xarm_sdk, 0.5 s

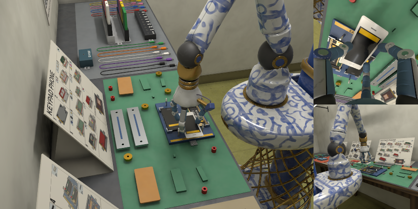R 390 80 80, 0 0 -100, 100 -2 0, 58, tips 0 -39 147, 30 20 147, -30 19 147. Base. Camera 662 822 768, -18 -77 -62, -97 23 -1
arm.set_servo_cartesian([390.5, 80.5, 80.1, -179.8, -0.1, 88.8])
arm.set_gripper_position(345)
arm.move_thumb(0.0, -39.0, 146.8)
arm.move_index(30.2, 19.8, 146.6)
arm.move_middle(-29.7, 19.4, 146.5)
base.move(0.0, 0.0, 0.0)

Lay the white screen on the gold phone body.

arm.set_servo_cartesian([342.3, -8.2, 62.0, -179.4, 0.3, 89.3])
arm.set_gripper_position(256)
arm.move_thumb(0.0, -33.8, 145.7)
arm.move_index(27.4, 15.7, 145.6)
arm.move_middle(-27.7, 16.0, 145.6)
base.move(0.0, 0.1, 0.0)
